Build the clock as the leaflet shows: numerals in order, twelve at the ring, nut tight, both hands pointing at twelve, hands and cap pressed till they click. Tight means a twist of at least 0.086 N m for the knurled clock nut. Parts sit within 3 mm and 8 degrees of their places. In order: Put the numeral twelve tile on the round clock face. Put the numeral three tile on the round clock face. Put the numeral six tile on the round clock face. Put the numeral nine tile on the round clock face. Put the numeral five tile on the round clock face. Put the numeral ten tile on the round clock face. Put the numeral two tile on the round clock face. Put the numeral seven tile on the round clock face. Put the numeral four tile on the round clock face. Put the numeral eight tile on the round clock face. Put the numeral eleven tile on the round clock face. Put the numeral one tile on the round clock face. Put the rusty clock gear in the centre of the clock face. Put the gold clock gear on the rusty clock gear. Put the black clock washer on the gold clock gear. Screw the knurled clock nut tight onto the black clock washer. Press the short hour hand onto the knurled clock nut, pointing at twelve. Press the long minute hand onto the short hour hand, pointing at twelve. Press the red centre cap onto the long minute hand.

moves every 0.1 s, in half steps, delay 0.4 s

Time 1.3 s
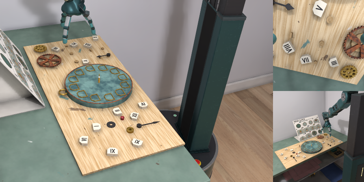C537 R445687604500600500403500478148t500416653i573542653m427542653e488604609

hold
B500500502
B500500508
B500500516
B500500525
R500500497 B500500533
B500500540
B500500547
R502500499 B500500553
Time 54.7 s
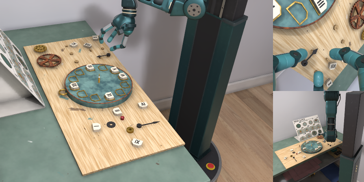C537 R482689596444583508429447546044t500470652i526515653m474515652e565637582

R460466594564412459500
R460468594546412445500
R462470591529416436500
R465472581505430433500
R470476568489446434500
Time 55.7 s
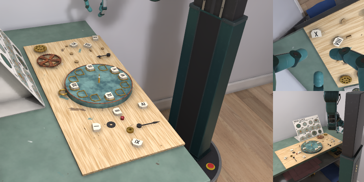C537 R467675639492600504454500411044t500470652i526515653m474515652e527627596

hold
R498502499500500500500
R497508501e497506501
R497520501e497520501
R500534500e500534500
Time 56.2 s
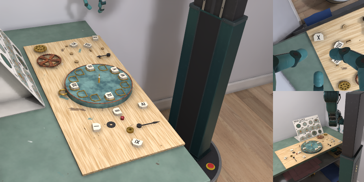C537 R466674642500600500456500410044t500470652i526515653m474515652e519622601

R501544498e500542500
R501554498e501544498
R500552500e500544500
R500544500e500544500
R500542500e500544500
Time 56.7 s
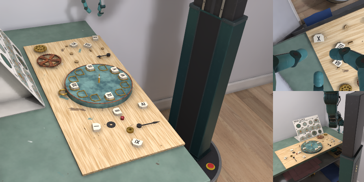C537 R466679642500600500456500410044t500470652i526515653m474515652e519625601

R500544500e500544500
R500542500e500544500
R500542500e500544500
R500542500e500542500
R502544501e500542500
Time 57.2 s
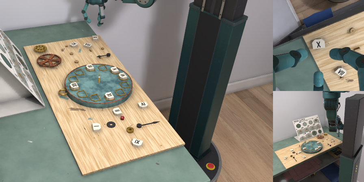C537 R466692642500600500456500410044t500470652i526515653m474515652e519637601

R500540500e500542500
R500536500e500542500
R500524500e498540499
R500512500
hold
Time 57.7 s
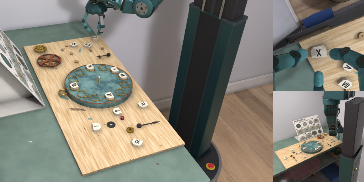C537 R466703642500600500456500410044t500470652i526515653m474515652e519648601

hold
hold
hold
R503516499t500504500i495497499m504498500
R504528497
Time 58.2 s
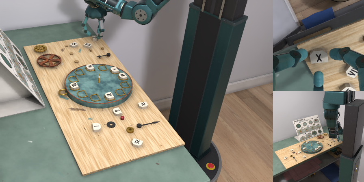C537 R466708642500600500456500410044t500470652i526515653m474515652e519655601

R504524497t500504500i495497500
Rt500504500i496498500m504498500
Rt500504500i496498500
Rt500504500i496498500m504498500
Rt500504500i496498500m504498500
R500498500t500501499i498499499m502499499
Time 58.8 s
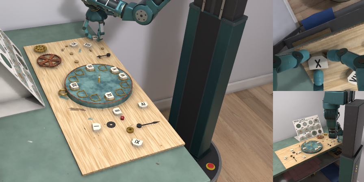C537 R466712641500600500456500410034t500474652i521512652m477513652e520656600

R500492500t500504498i494497497m506497497
R499484497503500504500t500505498i493496497m507496497
R502466483510504519500
R508454463520510540500
R512458446525520565500
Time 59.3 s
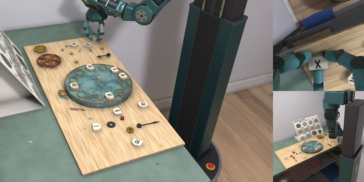C537 R466711641500600500456500410028t500477652i518511653m480512652e520656600

R516466434525530583500
R517466419506544589500
R514464404481554589500
R512466394451556578500
R511468387427554566500
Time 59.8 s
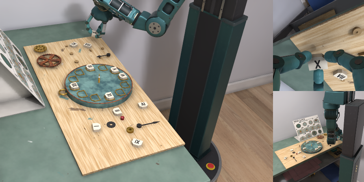C537 R467701632460590519446494416027t500478652i518510652m480511652e541667589

R511470384411550551500
R512474382400544536500
R510476381394540522500
R510478381392538512500
R510482381393538498500
